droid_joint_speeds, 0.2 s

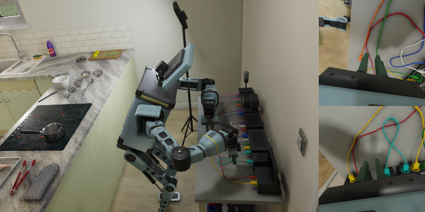R joints 109 60 -80 103 81 -88 42, 531 -342 93, 13 0 -99, 0 100 0, 20. L joints 107 8 -83 103 80 -90 8, 400 -68 79, 0 -14 -99, 100 6 -1, 20. Torso joints 396. Base. Camera 410 -1521 1239, -18 83 -53, 98 13 -13

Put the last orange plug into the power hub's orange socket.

[0.00, -0.01, 0.00, 0.00, 0.00, 0.00, 0.01, 0.81, -0.03, -0.52, -0.07, -0.29, -0.04, 0.01, -0.20, 0.82, 0.000, 0.000, 0.000, 0.00]
